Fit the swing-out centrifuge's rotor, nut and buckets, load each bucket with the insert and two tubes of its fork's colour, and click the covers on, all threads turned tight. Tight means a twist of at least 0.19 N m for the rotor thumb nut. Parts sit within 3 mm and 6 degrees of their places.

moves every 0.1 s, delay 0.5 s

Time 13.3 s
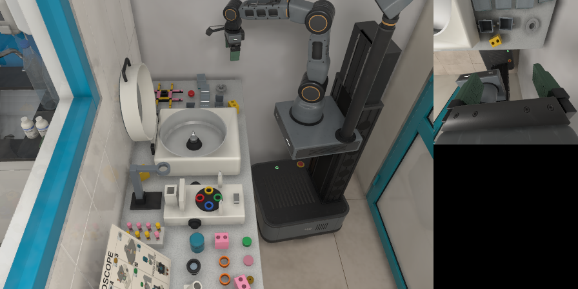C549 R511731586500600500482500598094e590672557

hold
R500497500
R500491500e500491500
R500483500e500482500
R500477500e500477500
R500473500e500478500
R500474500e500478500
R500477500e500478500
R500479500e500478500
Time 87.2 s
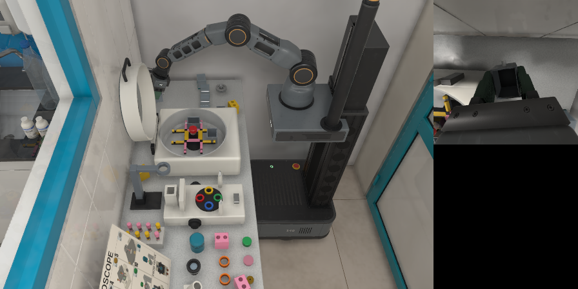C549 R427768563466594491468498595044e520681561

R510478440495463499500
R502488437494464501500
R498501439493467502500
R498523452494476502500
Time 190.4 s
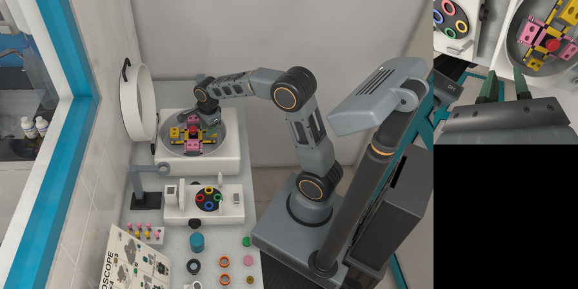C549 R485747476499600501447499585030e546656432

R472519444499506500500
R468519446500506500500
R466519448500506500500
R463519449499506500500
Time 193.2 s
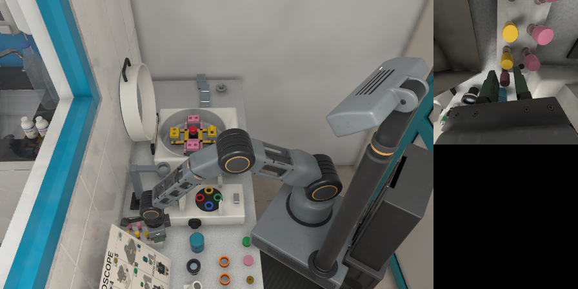C549 R443791399500600500475500597030e507687407

hold
R500500500500500500496
hold
R500499500500500500496
hold
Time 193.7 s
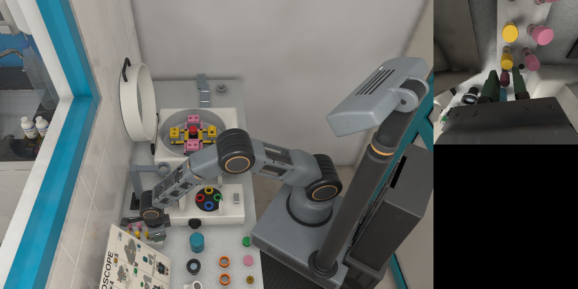C549 R443791399500600500475500597022e507687407

R500500500500500500496
hold
hold
hold
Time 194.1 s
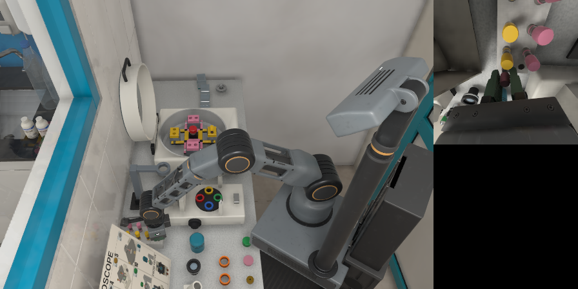C549 R443791399500600500475500597016e507687407

hold
R500491500
R500482500
R500476500
R501474500
R500466500
R500457501
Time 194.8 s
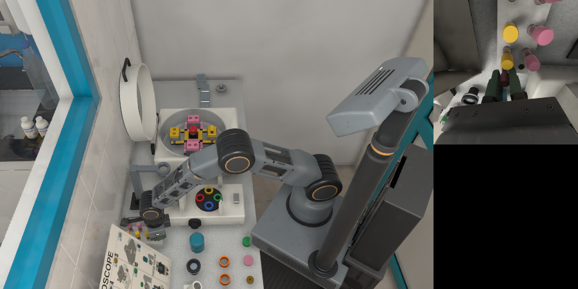C549 R443790398500600500475500597016e507686407

R501448505
R505444511500501499500
R512450526
R519462541500501500500
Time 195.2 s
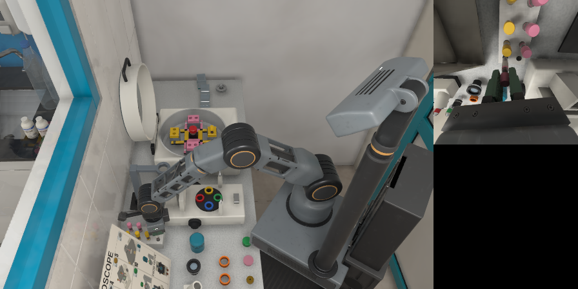C549 R443778398500600500475500597016e512680407

R525478552
R527489556500501499500
R528496559501501499500
R527498560501502500500
